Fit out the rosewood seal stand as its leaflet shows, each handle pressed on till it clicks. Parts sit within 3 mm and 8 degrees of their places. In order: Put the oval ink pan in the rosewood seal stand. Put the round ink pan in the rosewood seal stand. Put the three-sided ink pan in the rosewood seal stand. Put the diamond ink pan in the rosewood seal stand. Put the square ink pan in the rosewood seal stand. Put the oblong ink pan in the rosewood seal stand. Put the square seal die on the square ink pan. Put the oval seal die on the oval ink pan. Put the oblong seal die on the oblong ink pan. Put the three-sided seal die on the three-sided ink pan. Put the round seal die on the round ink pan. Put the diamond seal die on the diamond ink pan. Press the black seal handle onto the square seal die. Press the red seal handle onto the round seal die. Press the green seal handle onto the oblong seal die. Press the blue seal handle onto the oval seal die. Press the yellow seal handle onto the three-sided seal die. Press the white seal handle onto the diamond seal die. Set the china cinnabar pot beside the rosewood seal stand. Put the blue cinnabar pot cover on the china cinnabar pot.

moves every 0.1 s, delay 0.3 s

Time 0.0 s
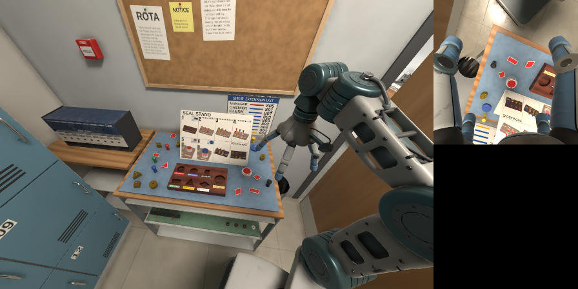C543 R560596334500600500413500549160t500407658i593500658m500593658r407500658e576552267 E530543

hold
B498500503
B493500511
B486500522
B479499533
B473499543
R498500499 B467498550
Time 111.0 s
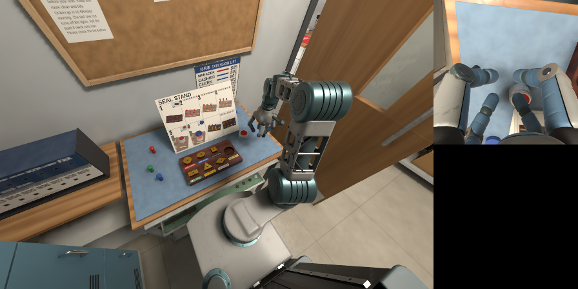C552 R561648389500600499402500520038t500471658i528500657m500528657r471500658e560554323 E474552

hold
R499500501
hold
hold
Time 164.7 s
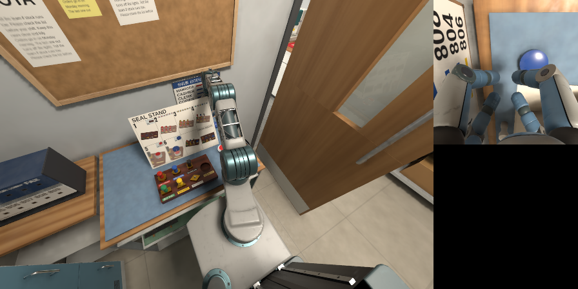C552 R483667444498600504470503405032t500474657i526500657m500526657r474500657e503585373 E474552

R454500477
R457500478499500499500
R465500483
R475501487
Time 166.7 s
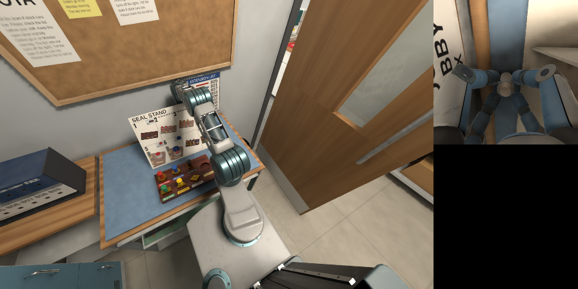C552 R447675426499600503470502405032t500474657i526500657m500526657r474500657e482586366 E474552

Rt500504500i495500500m500496500r505500500
Rt500504500i495500500m500496500r505500500
Rt500499500i499500500m500496500r499500500
Rt500503498i494500497m500495498r505500497
Rt500508496i486500493m500488494r513500493
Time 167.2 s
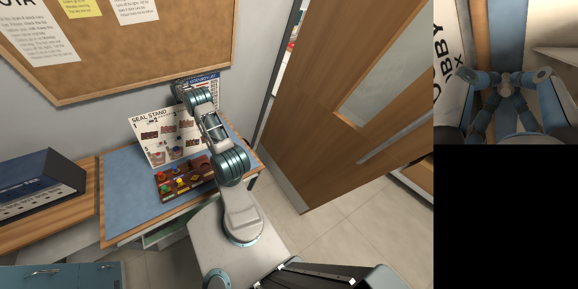C552 R447675426499600503469502405024t500479657i522500658m500522657r478500657e482586366 E474552

Rt500512494i481500490m500483491r519500490
Rt500509496i485500492m500487493r515500493
Rm500487493
Ri485500492m500486493r515500493
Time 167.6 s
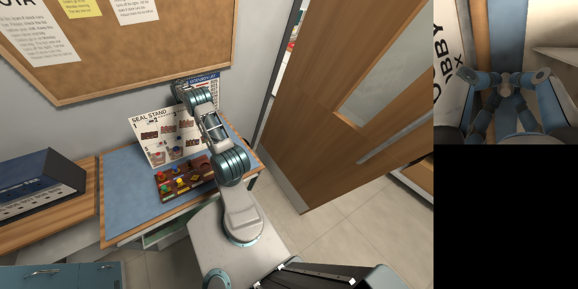C552 R447675426499600503470502405021t500480657i520500658m500520657r479500657e482586366 E474552

Rt500509496
Ri484500492r516500493
Rm500485493
R500498500t500510496i483500492m500484492r517500492
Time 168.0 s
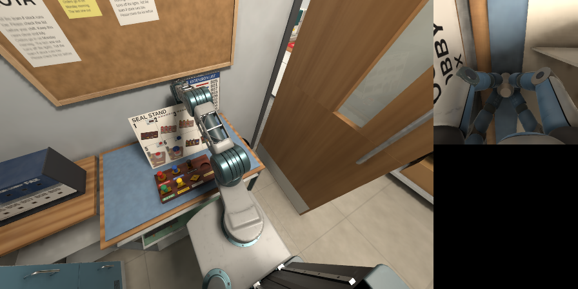C552 R447675426499600503470502405020t500480656i520500657m500520657r480500657e482586366 E474552

R502489501t500510495i483500491
R507480503501500500500i482500491m500484491r517500491
R521480509t500511495i482500490m500483491r518500491
R535487515501500501500i481500490
R546494522
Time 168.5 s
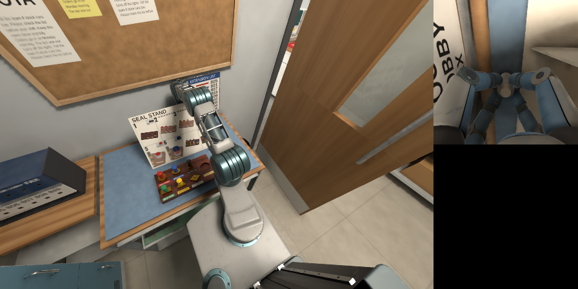C552 R447674426499600503470502405020t500480657i520500657m500520657r480500657e482585365 E474552

R549498524m500482490r519500490
R550499525t500512494i480500489
R550499525m500481490r520499490
R552498524
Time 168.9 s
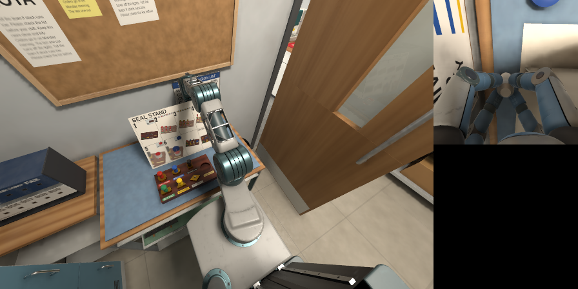C552 R460667433498600504469504405020t500480656i519500657m500520657r480500657e491581367 E474552

R552496520
R552492510501500500500
R552488497
R547484481501500500500
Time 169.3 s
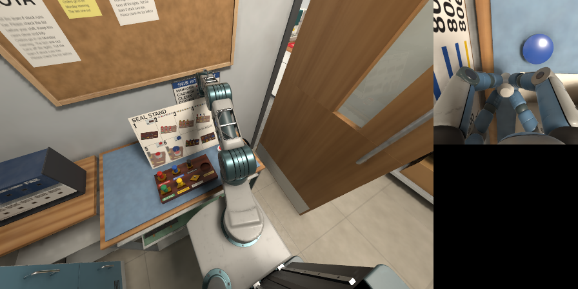C552 R482667443498600504470503405020t500480656i519500657m500520657r480500657e502585373 E474552

R540483468501500500500
R529483457
R521484451500500500500
R512486447
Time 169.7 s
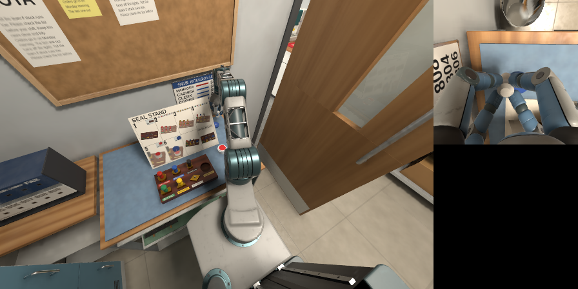C552 R504662443497600505469504405020t500480656i519500657m500520657r480500657e515578370 E474552

R505488446
R498489445
R494491448
R495495467
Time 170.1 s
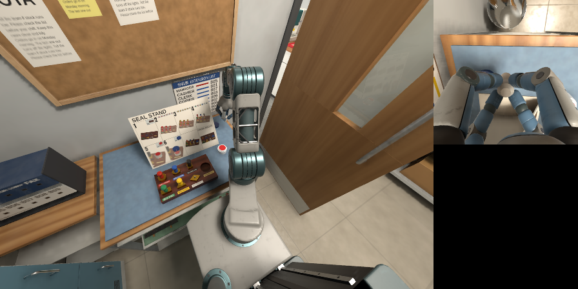C552 R514656426497600507470506405020t500480656i519500657m500520657r480500657e523560353 E474552

hold
hold
hold
R493496477
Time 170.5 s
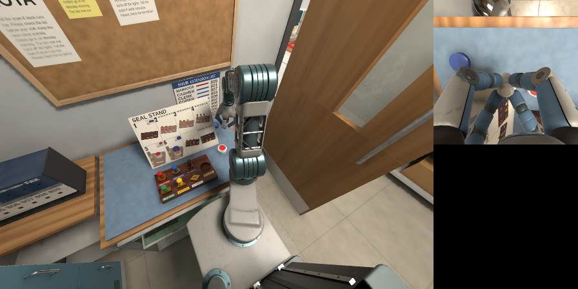C552 R513652403497600507470506405020t500480656i519500657m500520657r480500657e524552337 E474552

R486493455499501500500
R481492446
R479494448499500500500i480499489r520499489
R477496449
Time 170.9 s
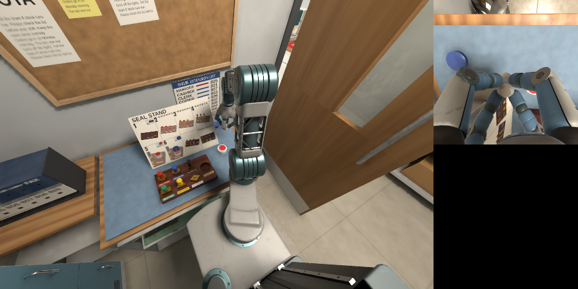C552 R513652402497600506469505405020t500480656i519500657m500520657r480500657e524551333 E474552

R476496450498499500500
R476497453
R476498457497500500500e509506472
R478499463i480499489r520499490e523504489
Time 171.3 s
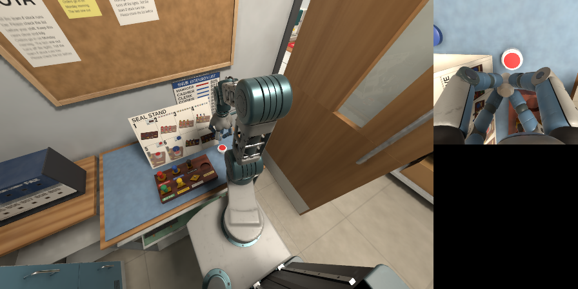C552 R503649377497600506469505405020t500480656i519500657m500520657r480500657e524548313 E474552

R481500469i480499489r520499490e530501504
R484500473498500500500i480499489r520499490e526499510
R483500473i480499489r520499489e519499511
R477502466498500500500i480499489r520499489e514499514
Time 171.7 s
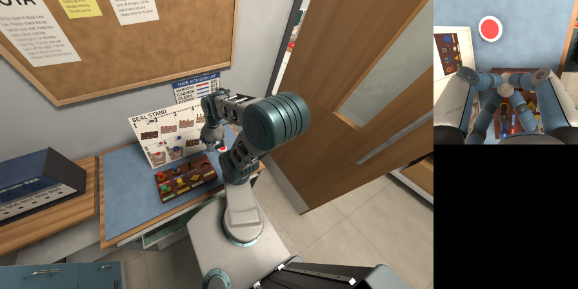C552 R495648360498600504469503405020t500480656i519500657m500520657r480500657e530551301 E474552

R472505459497500500500i480499489r520499489e505498518
R468511458i480499489r520499490e491496521
R467517462i480499489r520499490e478494521
R475522474498499500500i480499489r520499490e471495517
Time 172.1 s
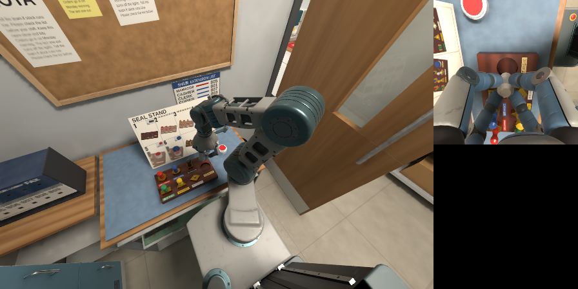C552 R486648346498600503469502405020t500480656i519500657m500520657r480500657e539551306 E474552

R486524487t500511495i480498489r520498489e473497512
R495517496i480498489r520498489e484498506
Ri480498489r520498489
R499501500i480498489r520498489
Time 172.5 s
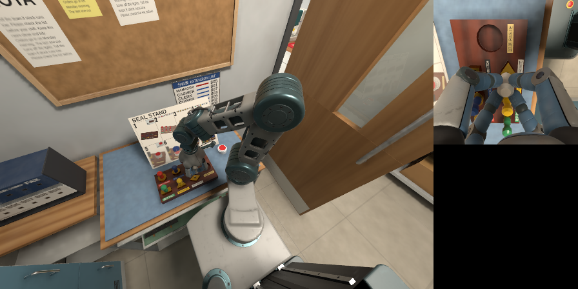C552 R473655330499600501469501405020t500480656i519500657m500520657r480500657e531549314 E474552

Ri480498489r520498490
Ri480498489r520498490
R500503500500500501500i480498489m500481489r520498489
R500506500i480498489r520498489
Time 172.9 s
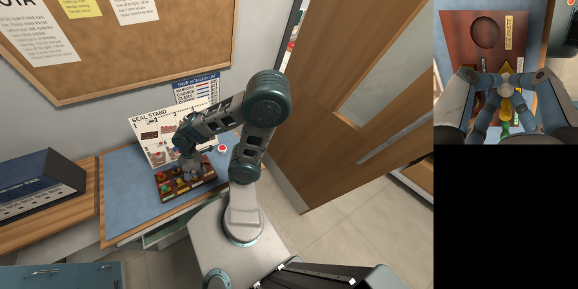C552 R472660329499600500470500405020t500480656i519500657m500520657r480500657e527548316 E474552

R500507500501500501500i480498489r520498489
R500507500i480498489r520498489
R500507500i480498489r520498489
R500507500i480498489r520498489
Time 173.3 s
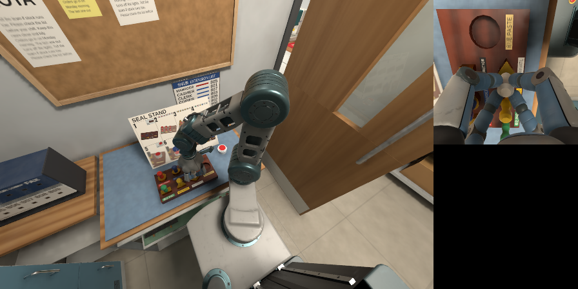C552 R472661329498600500470499405020t500480656i519500657m500519656r480500657e526548316 E474552

R500508500i480498489r520498489
R501509500i480498489m500481490r520498489
R501511500i480498489r520498490
R500514500t500512494e493504505
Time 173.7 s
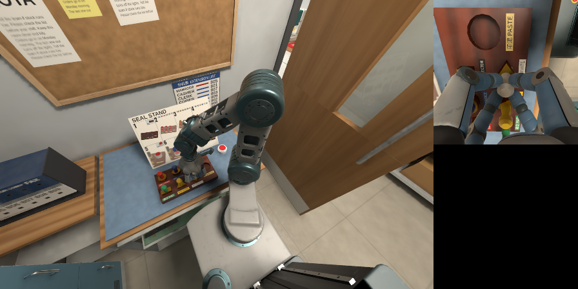C552 R472664329497600501470500405020t500480656i519500657m500519656r481500657e524548317 E474552

Re492504504
hold
R500507501
R501502501
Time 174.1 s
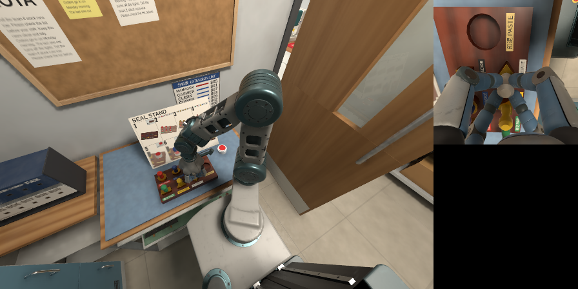C552 R471665330497600501470500405019t500481656i519500656m500519656r481500656e523549318 E474552

R501501501
hold
hold
Rt500510496i484500492m500485492r516500492
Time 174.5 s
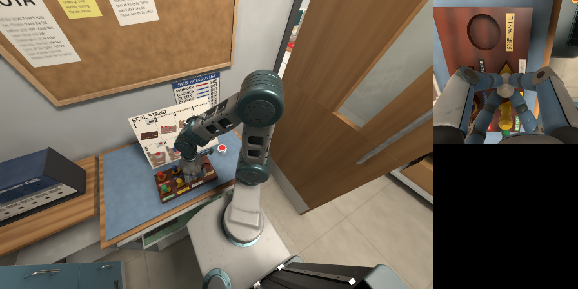C552 R472664329497600501470500405020t500481656i519500656m500519656r481500657e524549317 E474552

R500502500t500504498i494500497m500494497r506500497
Rt500499500i501500500m500501500r499500500
R500499500t500497500i503500500m500503500r497500500e502503498
R501490501500501500500t500495500i505500500m500505500r495500500
R504479504500502500500t500483500i517500500m500517500r482500500
R510473515500506500500t500479501i521500501m500521501r478500501
R519473527499510499500r482500501
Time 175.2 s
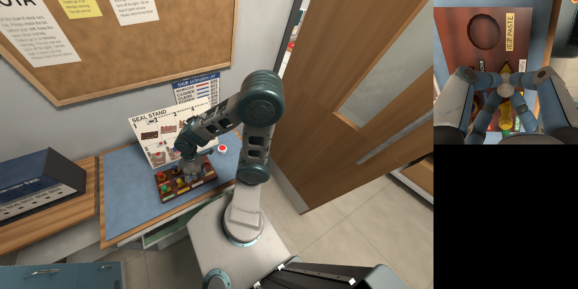C552 R472664329497600501470500405023t500479656i521500657m500521657r479500657e525549317 E474552

R526480536499513499500
R530488541500515499500r497500500
R531494543500516499500
R531497542500516499500
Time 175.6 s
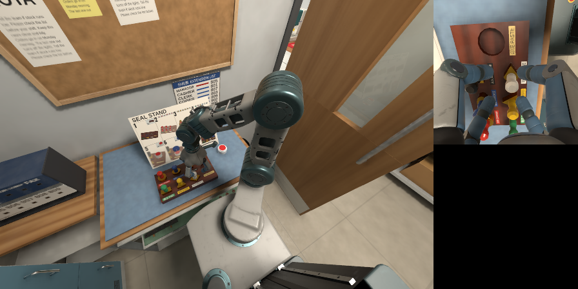C552 R476654335497600501462500408061t500459657i540500657m500540657r460500658e534549315 E474552

R531501543500516499500
R531504543500516499500
R530509542500515499500
R529514540500515499500
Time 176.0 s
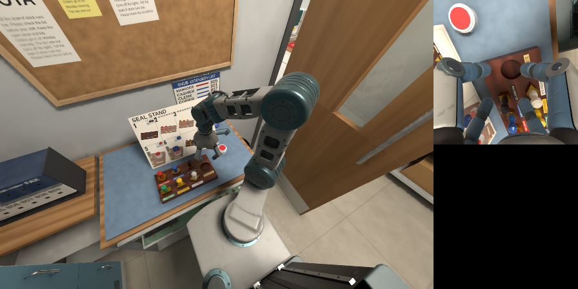C552 R489650353498600500442499419067t500457657i543500658m500543658r457500658e539549315 E474552

R525523535501513499500
R520531528501511500500
R512531518501507500500
R506526508
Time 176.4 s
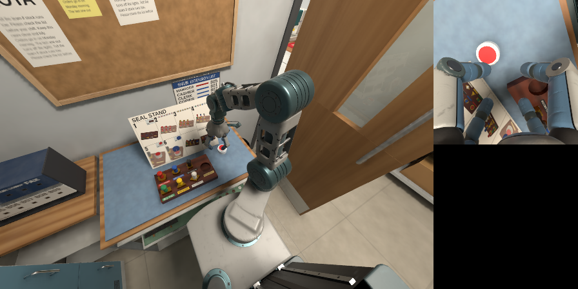C552 R502654371500600499425499434067t500457657i543500658m500543658r457500658e537550322 E474552

R501515502
hold
hold
R500500499
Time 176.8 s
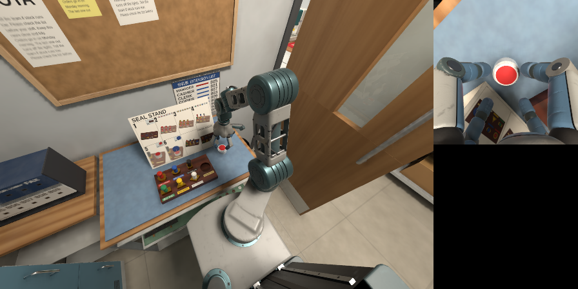C552 R508666380500600499418499443068t500457657i543500658m500543658r457500658e534554332 E474552

R500503499t500504500i495500500m500495500r506500500e502503501
R499513500
R500523499500501500500t500504500i495500500m500495500
R499524499t500504500i495500500m500495500r506500500
